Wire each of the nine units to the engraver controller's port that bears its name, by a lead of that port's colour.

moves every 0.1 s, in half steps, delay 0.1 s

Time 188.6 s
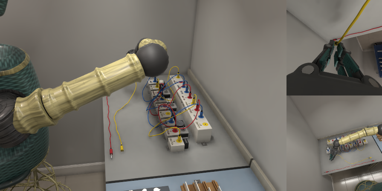C530 R481661598458584535437501423012e507583462

R563474411465494460500e448388487
R565478408465494460500e450404486
R569486405468494459500e449412490
R569490405468492459500e446416495
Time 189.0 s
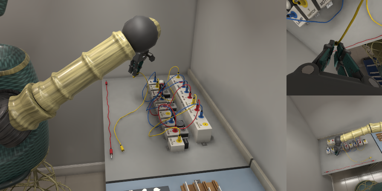C530 R493657580481597516440501420012e496562458

R568496407466494458500e445424499
R568502407467494456500e444432506
R568510407469494457500e444438510
R567516409470494458500e447446516
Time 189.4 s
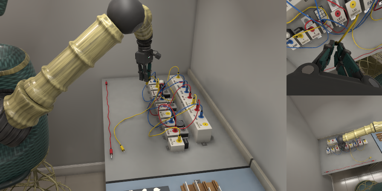C530 R510658558514599491444500417012e486548458

R568524410473494462500e458462513
R571532409478494469500e475478504
R569544422487494482500e499496493
R560552437e518512485
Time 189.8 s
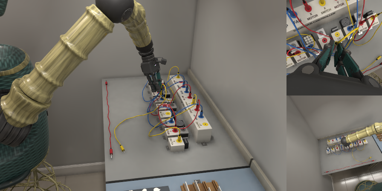C530 R525666541532592480447500415012e481543458

R540548461497498496500e521520491
R520534484
R507516495
R500506500
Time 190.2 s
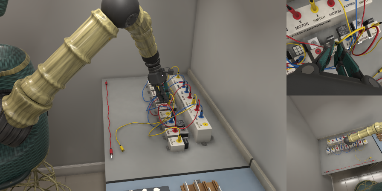C530 R529672537534592479448500415012e484546457

hold
R500500500
hold
hold
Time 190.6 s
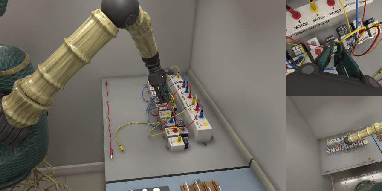C530 R529673537534592480448500415012e484546457

hold
R500502500
R499510502499500502500
R498520503497500501500
